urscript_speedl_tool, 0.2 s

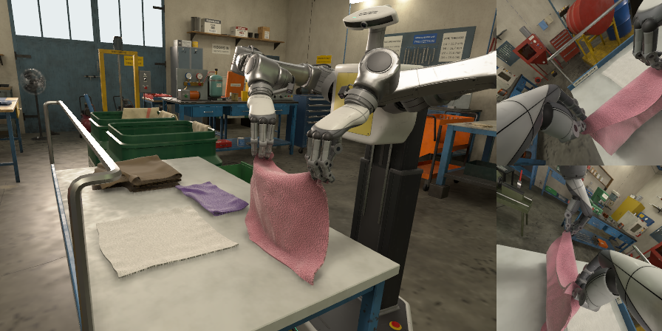R 51 188 829, 0 100 0, 1 0 -100, 0, tips 18 48 131, 21 65 136, 6 63 135, -11 57 131. L 164 188 648, 1 100 1, 87 -1 49, 0, tips 19 -51 132, 28 -62 136, 5 -57 134, -11 -54 132. Base. Camera 1236, 1 26 96, 100 -4 0

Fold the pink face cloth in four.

speedl(in_tool([0.063, -0.039, 0.026, -0.01, 0.00, -0.03]), a=5) # right
rq_move(255) # right
set_thumb([0.000, 0.000, 0.000]) # right
set_index([0.000, 0.000, 0.000]) # right
set_middle([0.000, 0.000, 0.000]) # right
set_ring([0.000, 0.000, 0.000]) # right
speedl(in_tool([0.006, 0.075, 0.028, -0.12, 0.02, 0.00]), a=5) # left
rq_move(255) # left
set_thumb([0.000, 0.000, 0.000]) # left
set_index([0.000, 0.000, 0.000]) # left
set_middle([0.000, 0.000, 0.000]) # left
set_ring([0.000, 0.000, 0.000]) # left
set_base([0.000, 0.000, 0.00])
